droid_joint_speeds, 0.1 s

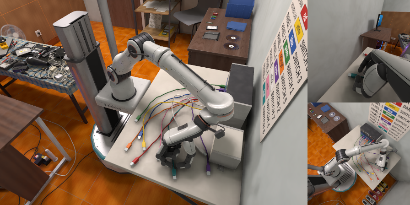R joints 24 37 69 -83 115 120, 548 -446 14, 8 -51 -85, -97 -22 5, 3, tips 25 49 154, 25 85 156, 9 62 105, -14 57 94, -30 56 84. Torso joints 309. Base. Camera 618 -735 698, -29 62 -73, 93 37 -5

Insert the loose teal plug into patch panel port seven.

[0.02, 0.05, -0.02, -0.01, -0.04, -0.03, 0.98, -0.005, -0.042, 0.018, -0.010, 0.040, 0.019, -0.003, -0.002, 0.033, -0.005, 0.001, 0.025, 0.009, -0.005, 0.021, 0.000, 0.000, 0.000, 0.00]
